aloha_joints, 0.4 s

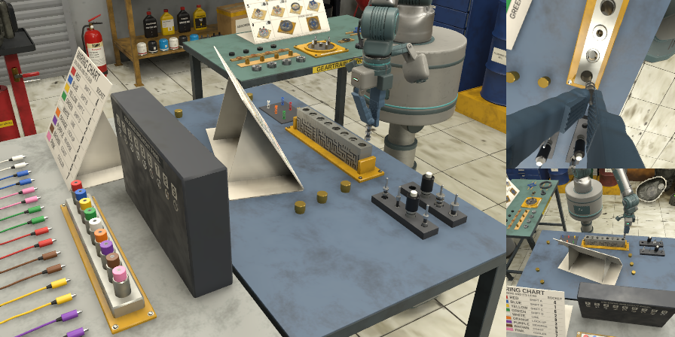R joints -39 44 89 1 46 -52, 501 389 151, -2 0 -100, -100 -1 2, 4. Torso joints 305. Base. Camera 1341 1334 726, -40 -77 -50, -88 48 -2
[-0.686, 0.776, 1.562, 0.017, 0.811, -0.905, 0.04, 0.305, 0.000, 0.000, 0.000]

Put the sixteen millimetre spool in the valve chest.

[-0.620, 0.743, 1.625, 0.009, 0.795, -0.966, 0.00, 0.305, 0.000, 0.000, 0.000]
